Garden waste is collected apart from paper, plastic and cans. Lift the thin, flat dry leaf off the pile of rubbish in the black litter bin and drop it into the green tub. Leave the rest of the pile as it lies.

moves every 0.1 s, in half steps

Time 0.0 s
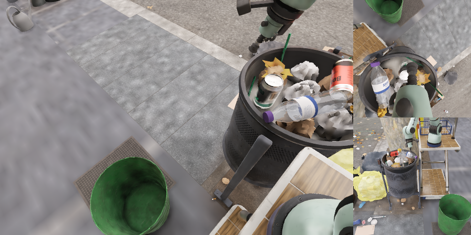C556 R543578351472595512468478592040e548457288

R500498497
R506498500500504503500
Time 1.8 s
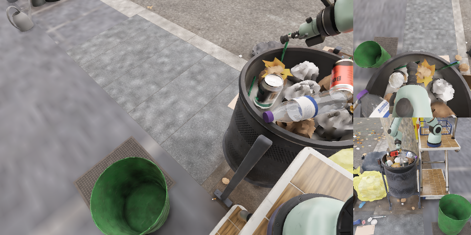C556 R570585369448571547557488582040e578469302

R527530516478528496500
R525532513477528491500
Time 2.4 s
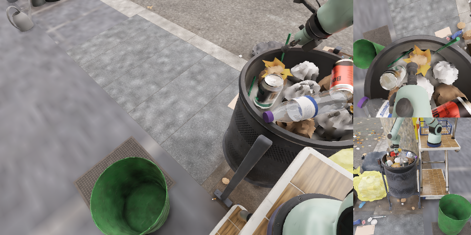C556 R577598373471589535576500565040e567475312

R508540503473520481500
R507542502476516481500
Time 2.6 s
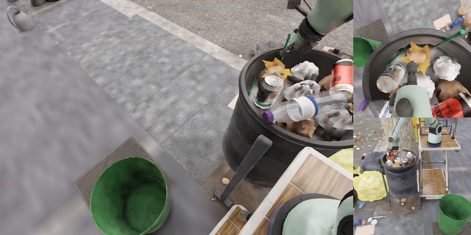C556 R578602374479594528581500559040e559478317

R507542502477512483500
R506538500480508486500
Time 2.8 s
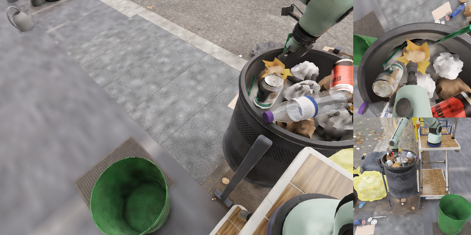C556 R578607374486597520583500556040e551483322

R503530500485504486500
R502518499492502491500
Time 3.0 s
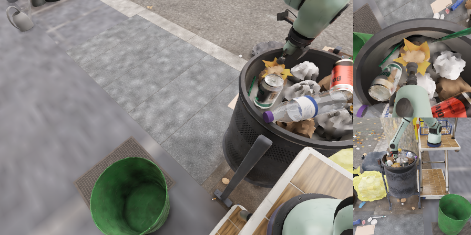C556 R578611375491598515583499555040e546487325

R502506499497500497500
hold
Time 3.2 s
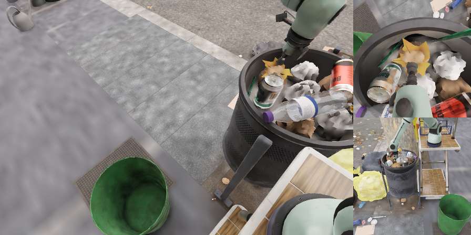C556 R579611375491598515584499555040e545488326

hold
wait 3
R500496494
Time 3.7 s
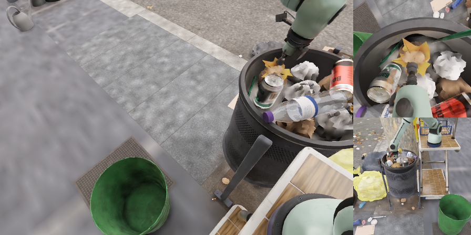C556 R579611375491598515583499555040e545488326

R500494494
hold
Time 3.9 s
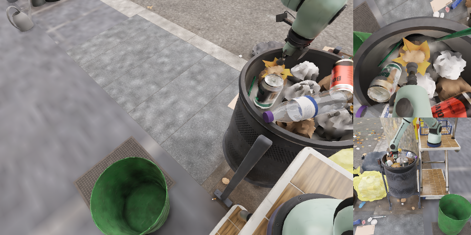C556 R579611374491598515583499555040e545488326

hold
R500498497500500500460
